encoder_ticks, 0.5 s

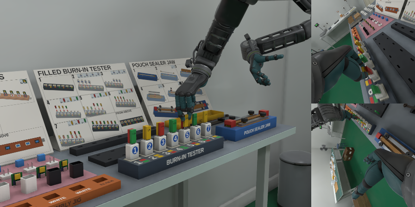R joints -53 16 -16 126 63 -88 18, -13 -20 257, -84 54 2, 38 62 -68, 96, tips 15 -12 123, 21 106 124, 4 106 125, -13 107 122. L joints -17 66 -49 125 -3 -88 139, 212 372 127, 0 -2 -100, -34 -94 2, 4, tips 15 -33 124, 16 -61 125, 6 -44 63, -10 -42 56. Torso joints 594. Base. Camera -150 1523 391, 37 -91 -18, -93 -37 0
1449,2227,1866,3480,2760,1049,2255,96,15,-12,123,21,106,124,4,106,125,-13,107,122,1849,2802,1492,3470,2019,1051,3635,4,15,-33,124,16,-61,125,6,-44,63,-10,-42,56,594,0,0,2048

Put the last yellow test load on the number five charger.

1449,2227,1865,3479,2759,1050,2255,96,15,-12,123,21,106,124,4,106,125,-13,107,122,1862,2765,1481,3449,1998,1008,3617,0,17,-48,119,18,-47,120,6,-44,63,-10,-42,56,594,0,0,2048
